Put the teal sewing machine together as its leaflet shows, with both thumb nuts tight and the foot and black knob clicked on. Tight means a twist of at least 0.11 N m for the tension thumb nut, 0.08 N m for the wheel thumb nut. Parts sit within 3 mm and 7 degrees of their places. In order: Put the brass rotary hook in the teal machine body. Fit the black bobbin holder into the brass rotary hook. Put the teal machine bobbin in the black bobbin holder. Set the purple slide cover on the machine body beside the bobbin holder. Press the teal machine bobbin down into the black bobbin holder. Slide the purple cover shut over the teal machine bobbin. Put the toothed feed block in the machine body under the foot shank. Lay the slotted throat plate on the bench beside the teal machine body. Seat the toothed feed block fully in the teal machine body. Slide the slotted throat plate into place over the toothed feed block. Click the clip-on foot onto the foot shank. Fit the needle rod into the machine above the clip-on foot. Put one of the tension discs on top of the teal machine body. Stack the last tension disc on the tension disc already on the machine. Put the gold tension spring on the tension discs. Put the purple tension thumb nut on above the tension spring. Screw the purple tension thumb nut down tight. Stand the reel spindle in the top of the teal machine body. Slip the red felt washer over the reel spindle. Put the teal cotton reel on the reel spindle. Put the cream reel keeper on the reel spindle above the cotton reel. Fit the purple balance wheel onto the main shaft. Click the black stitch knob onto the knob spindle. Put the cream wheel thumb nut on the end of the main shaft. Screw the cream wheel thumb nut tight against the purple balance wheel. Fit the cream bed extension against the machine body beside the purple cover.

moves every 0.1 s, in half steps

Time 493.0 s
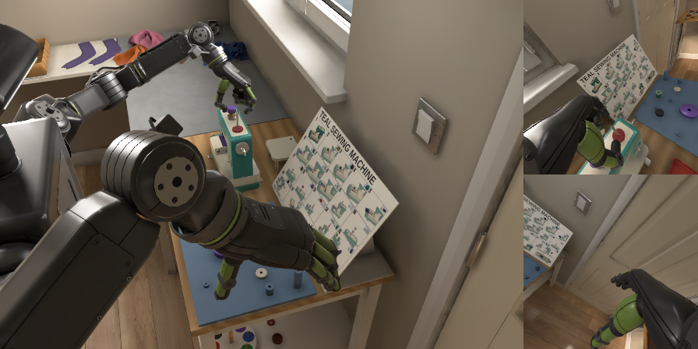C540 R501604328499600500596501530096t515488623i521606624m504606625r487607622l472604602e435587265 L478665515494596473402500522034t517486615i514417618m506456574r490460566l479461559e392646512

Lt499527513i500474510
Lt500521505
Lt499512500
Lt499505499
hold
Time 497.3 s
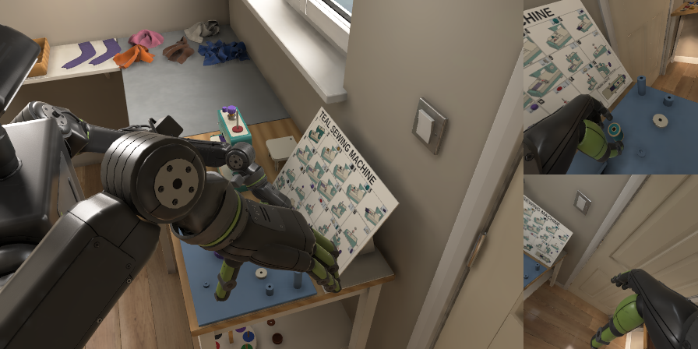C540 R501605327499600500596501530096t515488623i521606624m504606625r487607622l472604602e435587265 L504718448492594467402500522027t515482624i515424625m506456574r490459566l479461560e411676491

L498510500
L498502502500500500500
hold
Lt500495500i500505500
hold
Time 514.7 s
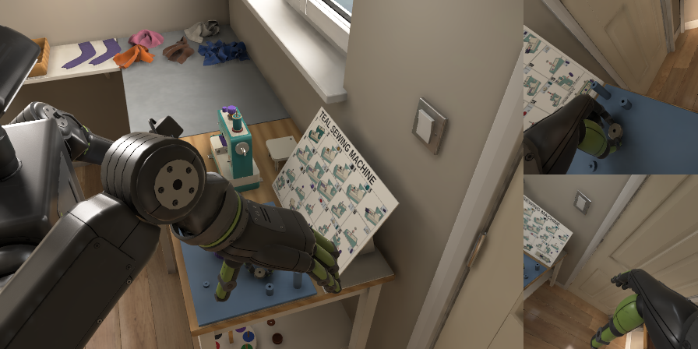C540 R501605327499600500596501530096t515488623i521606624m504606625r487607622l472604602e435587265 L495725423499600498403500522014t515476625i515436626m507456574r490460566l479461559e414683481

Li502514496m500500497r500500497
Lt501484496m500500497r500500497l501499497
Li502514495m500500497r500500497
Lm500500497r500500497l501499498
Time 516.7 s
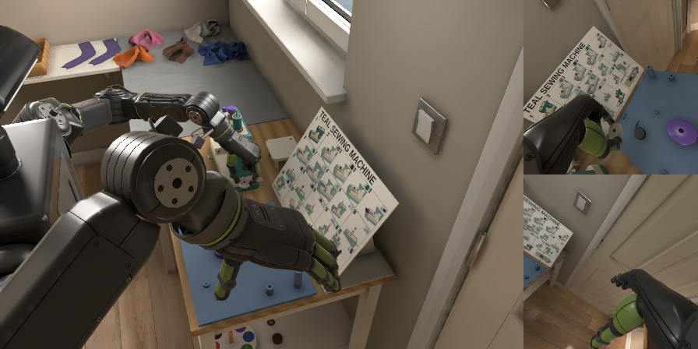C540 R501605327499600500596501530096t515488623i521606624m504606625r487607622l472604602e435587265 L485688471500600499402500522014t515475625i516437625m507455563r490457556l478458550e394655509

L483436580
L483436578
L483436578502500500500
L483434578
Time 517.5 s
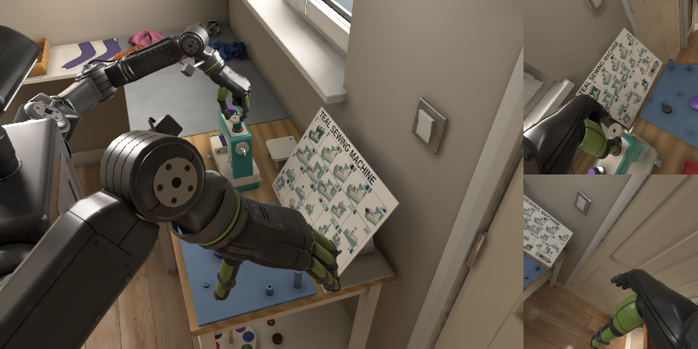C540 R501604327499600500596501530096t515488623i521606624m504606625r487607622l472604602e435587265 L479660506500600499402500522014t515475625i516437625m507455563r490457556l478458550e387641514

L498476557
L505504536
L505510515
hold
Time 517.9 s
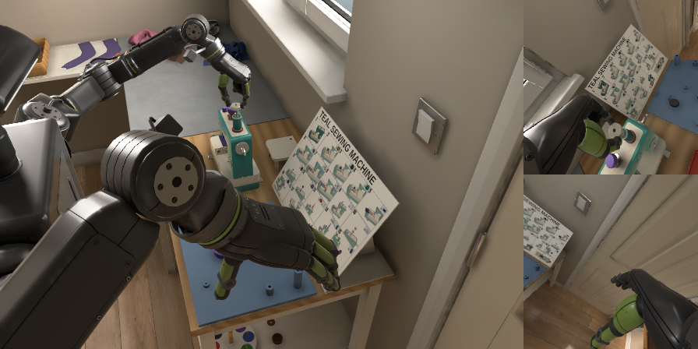C540 R501605328499600500596501530096t515488623i521606624m504606625r487607622l472604602e435587265 L479658515499600499403500522014t515475624i516436626m507455563r490457556l478458550e389640514

hold
hold
hold
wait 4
L498498498
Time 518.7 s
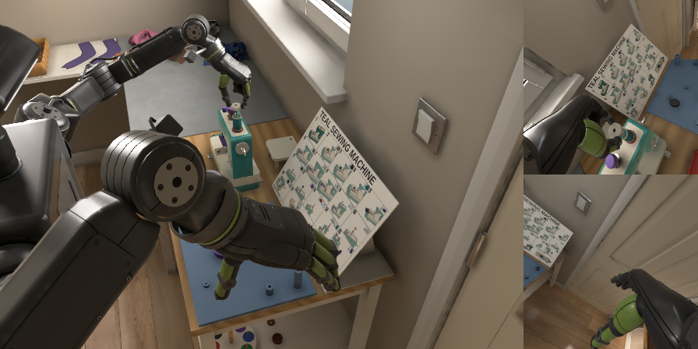C540 R501604328499600500596501530096t515488623i521606624m504606625r487607622l472604602e435587265 L479658515499600500402499522014t515475624i516436626m507455563r490457556l478458550e389640514

L499498496
hold
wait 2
L498498500
L500502500
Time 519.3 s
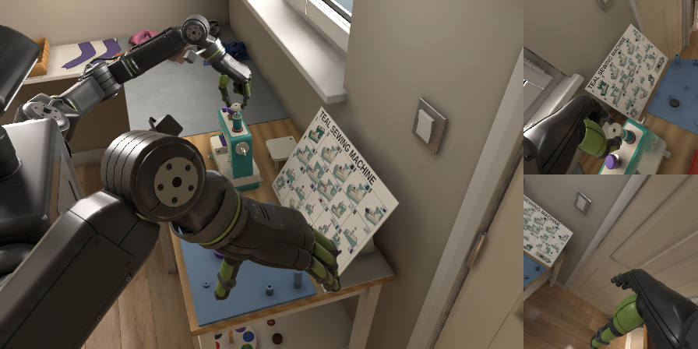C540 R501604327499600500596501530096t515488623i521606624m504606625r487607622l472604602e435587265 L479659515499600500402500522014t515475624i516436626m507455563r490457556l478458550e389640514

L500504500
L500504500
L500502500
L498502500
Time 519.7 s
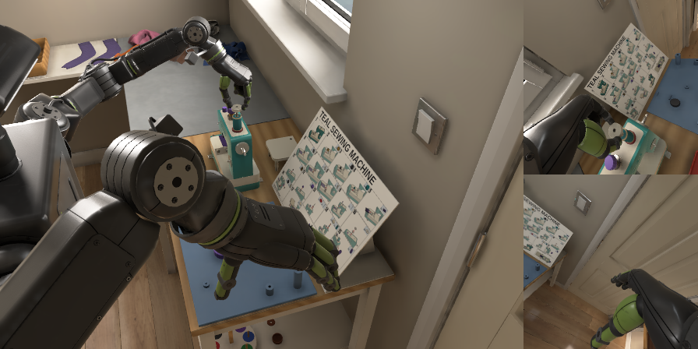C540 R501604328499600500596501530096t515488623i521606624m504606625r487607622l472604602e435587265 L480660515499600500402500522014t515475624i516436626m507455563r490457556l478458550e389641513

L498502500502500498500
L498502500
L498502500500500500500
L498500498
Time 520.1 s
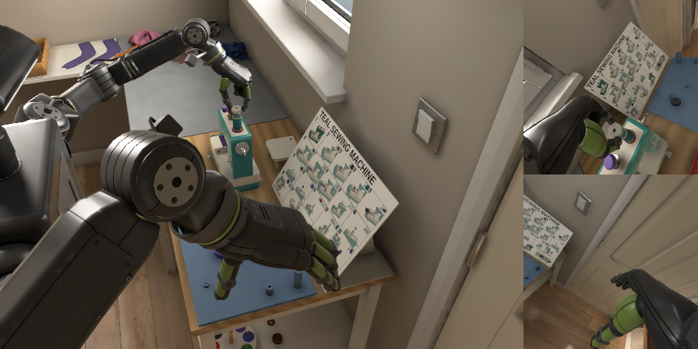C540 R501604327499600500596501530096t515488623i521606624m504606625r487607622l472604602e435587265 L480661515500600500402500522014t515475624i516436626m507455563r490457556l478458550e388641513

L498500498
L498502498
L498502500
hold
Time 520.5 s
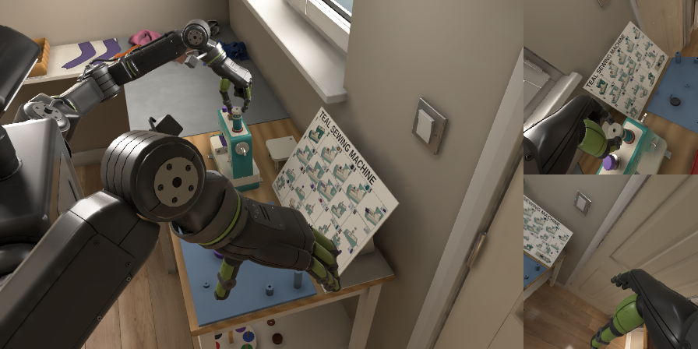C540 R501604327499600500596501530096t515488623i521606624m504606625r487607622l472604602e435587265 L480662515500600500402500522014t515475624i516436626m507455563r490457556l478458550e388641513

L498500500
L498502498
L498504498
L498506500
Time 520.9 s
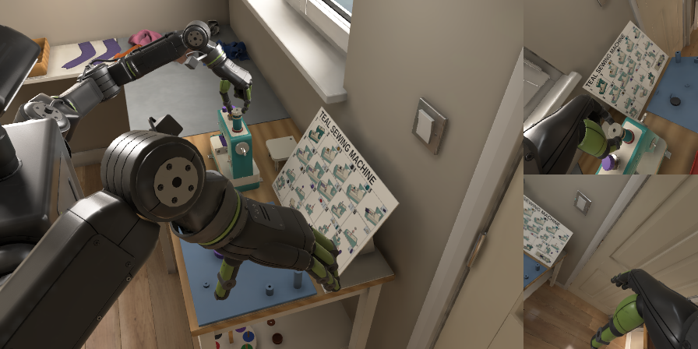C540 R501604327499600500596501530096t515488623i521606624m504606625r487607622l472604602e435587265 L480663515500600500402500522014t515475624i516436626m507455563r490457556l478458550e388641513

L498508500
L498508500
L498506500
L498508500
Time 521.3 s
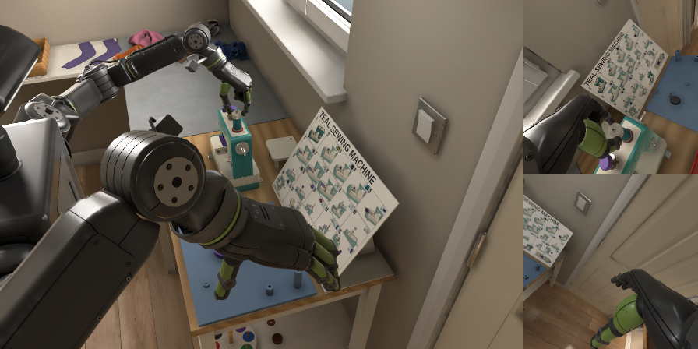C540 R501604328499600500596501530096t515488623i521606624m504606625r487607622l472604602e435587265 L480665515500600500402500522014t515475624i516436626m507455563r490457556l478458550e387642513

hold
L497502497
hold
hold
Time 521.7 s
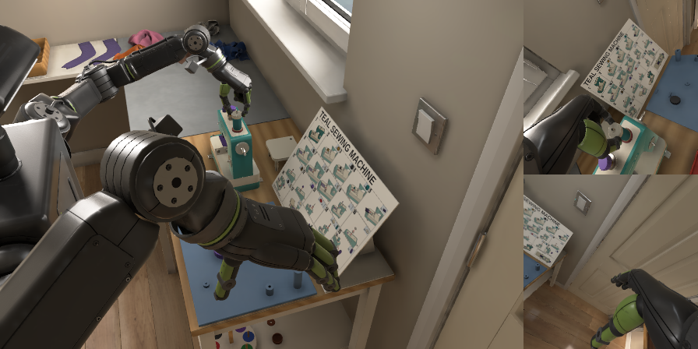C540 R501604327499600500596501530096t515488623i521606624m504606625r487607622l472604602e435587265 L479665515500600500402500522014t515474624i516436626m507455563r490457556l478458550e387642513

L498498500
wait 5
Lt501491498i501508498
Lt500499500i500501500
Lt500502500i500498500
Lt500504500i500496500
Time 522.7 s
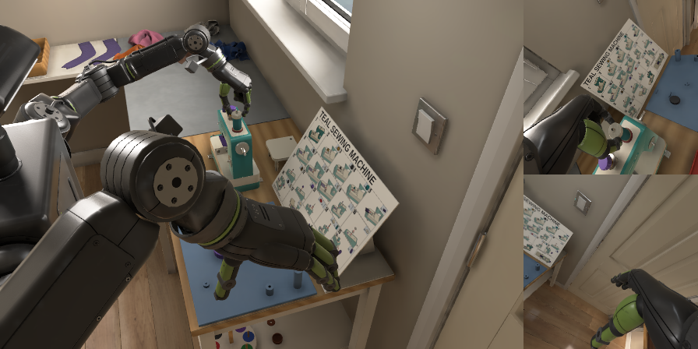C540 R501604327499600500596501530096t515488623i521606624m504606625r487607622l472604602e435587265 L479665515500600500402500522016t515476625i516435626m507455563r490457556l478458550e387642513

Lt500508500i500490500m500500502r500501502l500501501
Li500491500m500501506r500502504l500501503
Lt500502500i500494500r500503505l501502506
Li500499500m500500506r500502506l501501504
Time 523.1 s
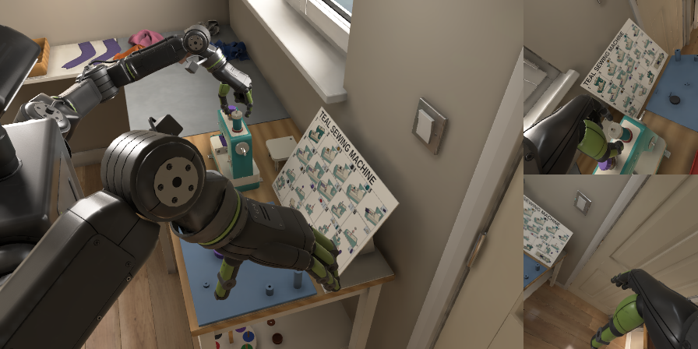C540 R501604328499600500596501530096t515488623i521606624m504606625r487607622l472604602e435587265 L479665515500600500402500522026t515482625i516425626m507456568r490459560l478460555e387642513

L498490498m499500506r500500504
L498476498r500499504l500500502
L498472500r500500502
L498482500r500500502
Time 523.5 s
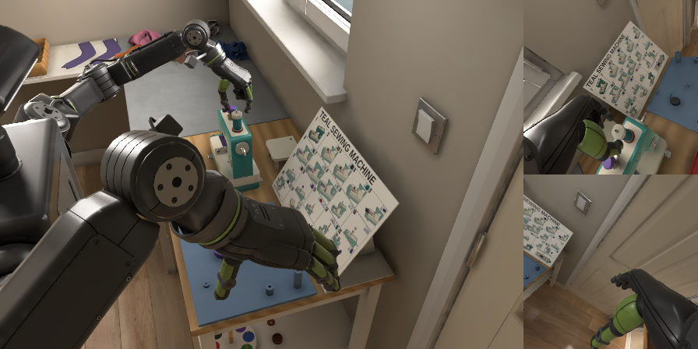C540 R501604327499600500596501530096t515488623i521606624m504606625r487607622l472604602e435587265 L479661515500600500402500522025t515481624i516426626m506456573r490459565l478460557e388641513

Lm500500501l500500502
Lr500500501
hold
Li500499500l501501501
Lt499506501i501492501m500500509
Lt499517501i502485501m499489531
Lt500526500i504477500m498460548
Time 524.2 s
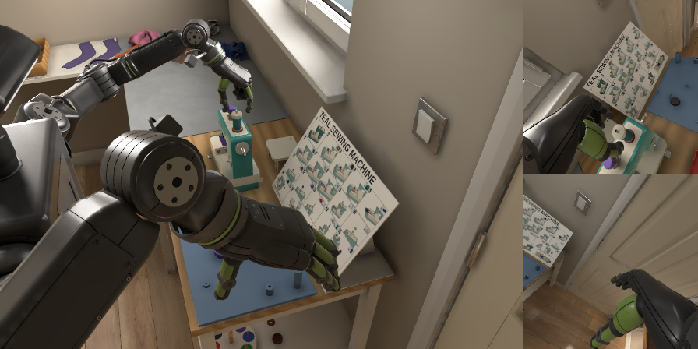C540 R501604327499600500596501530096t515488623i521606624m504606625r487607622l472604602e435587265 L479661515500600500402500522034t515486625i516418627m506456585r490459566l479461559e388641513

Lt500526497i506476497m500447541
Li506484497m501450521
Lm502472503
Lm501486499
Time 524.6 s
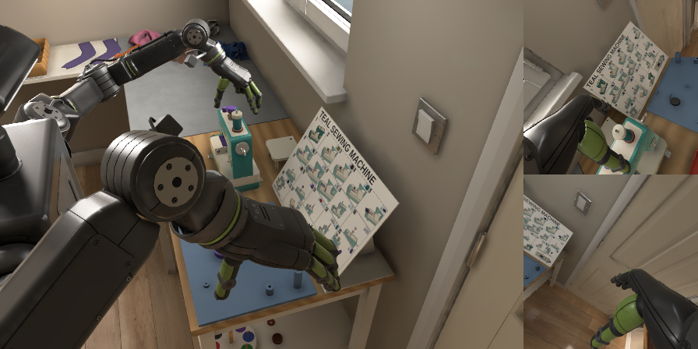C540 R501604328499600500596501530096t515488623i521606624m504606625r487607622l472604602e435587265 L479661515500600500402500522096t515511623i523397625m506400626r490459566l479461559e388641513

Lt500501500
Lt500498501i501500500m500501500
L496492491498500500500t500489502i500511500m500512500
L491482477496502501500t500490501
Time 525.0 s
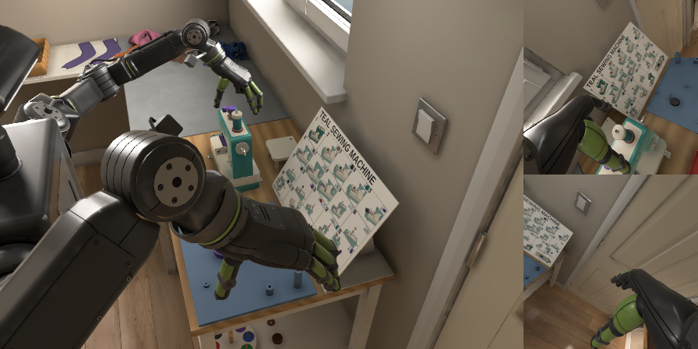C540 R501605328499600500596501530096t515488623i521606624m504606625r487607622l472604602e435587265 L479661514500600499402500522095t515509624i524400626m506398625r490459566l479461559e388641514

L487492456493506503500m500505500
L486516432491508504500t500495500m500504500
L489538420489510504500i500501500
L491548418487510503500t500492501i500504500m500506500r500500499l500500499
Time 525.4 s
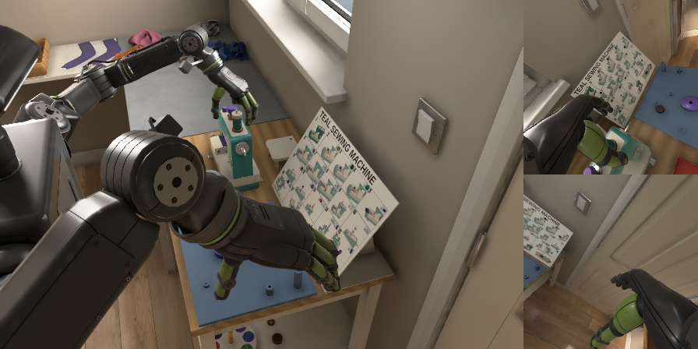C540 R501604327499600500596501530096t515488623i521606624m504606625r487607622l472604602e435587265 L477664501497600493404499528077t515500624i523408625m506407625r490459566l479461559e385642513

L493554419489508504500t500496500i500501500m500501500r500501500l500500501
L493558421489506504500t500499500i501499500l500500501
L493558421489508504500t500502500r500500501l500500501
L494560423489508504500
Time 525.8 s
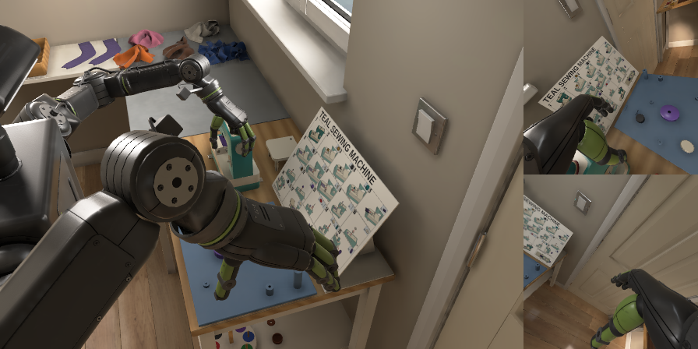C540 R501604327499600500596501530096t515488623i521606624m504606625r487607622l472604602e435587265 L475675486494599486405499532073t515497624i524409625m506409625r490460566l479461560e384647512

L496560425491508504500
L494562425491508504500
L494562425491506502500
L495564427489506502500
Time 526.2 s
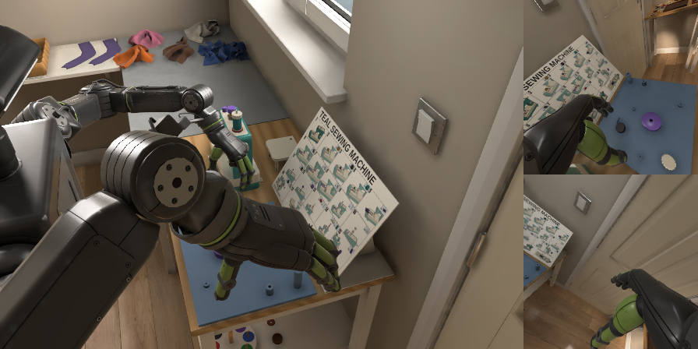C540 R501605327499600500596501530096t515488623i521606624m504606625r487607622l472604602e435587265 L474690467490597479408498538075t515498625i524408625m506408625r490460566l479461560e386654510

L495566429489508502500
L494570431489508504500
L495572438491506504500
L497574446491506502500
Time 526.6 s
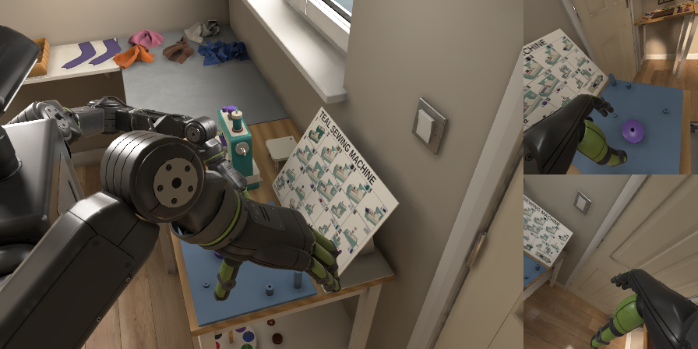C540 R501605327499600500596501530096t515488623i521606624m504606625r487607622l472604602e435587265 L473706452485595472410499544075t515498625i524408625m506408625r490460566l479461560e389664505

L498566463494506501500
L498552481496504501500e503520488
L498532491
hold
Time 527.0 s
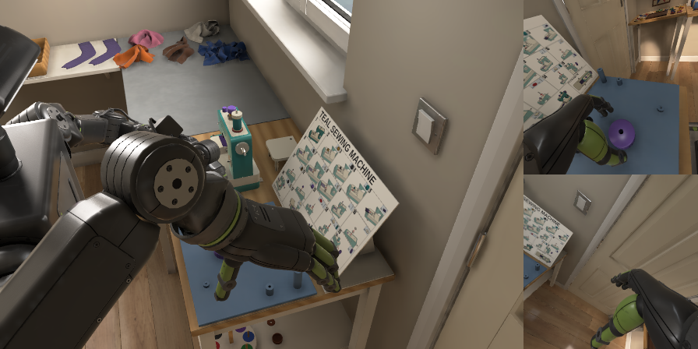C540 R501605327499600500596501530096t515488623i521606624m504606625r487607622l472604602e435587265 L473717446483594469411500547075t515498625i524408625m506408625r490460566l479461560e390669502

hold
hold
L498498502
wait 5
L500498502
hold
hold
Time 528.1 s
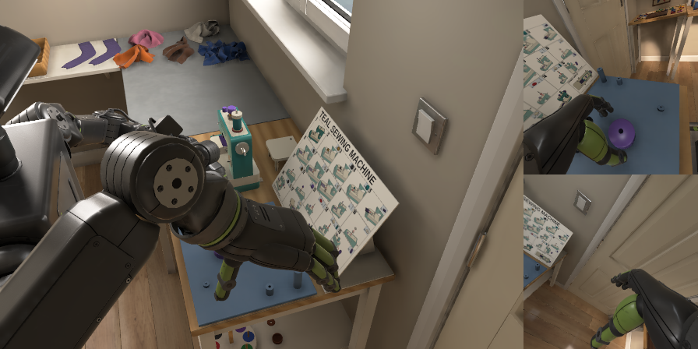C540 R501605327499600500596501530096t515488623i521606624m504606625r487607622l472604602e435587265 L473717446484594469411500546075t515498625i524408625m506408625r490460566l479461560e390669502

L498500500
L495510493
L492520488
L492526488
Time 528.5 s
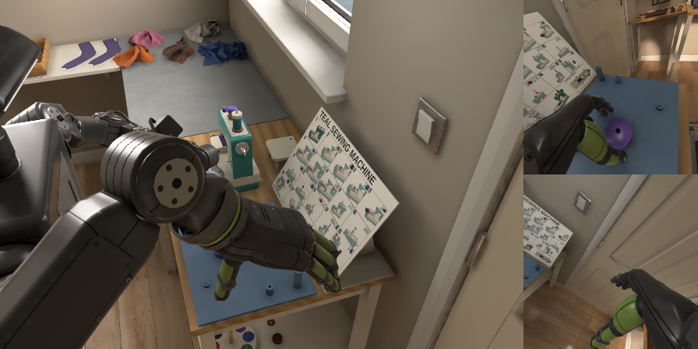C540 R501605327499600500596501530096t515488623i521606624m504606625r487607622l472604602e435587265 L472720445484594469411500546075t515498625i524408625m506408625r490460566l479461560e390670501

L494528490
L497524495
L498518500
hold
